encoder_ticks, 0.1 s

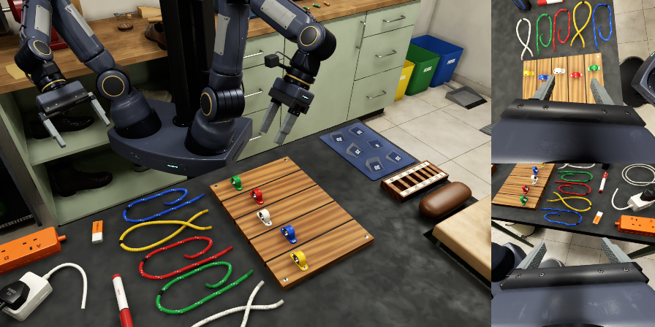R joints 50 9 74 116 13 37 123, 398 -27 1023, 28 69 -67, 92 -39 -2, 110. L joints 52 -17 -5 102 24 77 67, 286 431 1055, 51 -27 -81, -70 -68 -22, 70. Torso joints 417. Camera 979 638 1558, -72 -28 -64, -36 93 -1
2621,2147,2891,3371,2200,2468,3452,110,2635,1852,1995,3205,2317,2925,2809,70,417

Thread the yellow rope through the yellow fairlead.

2659,2071,2912,3422,2297,2432,3484,110,2620,1818,2090,3232,2182,2834,2802,31,417
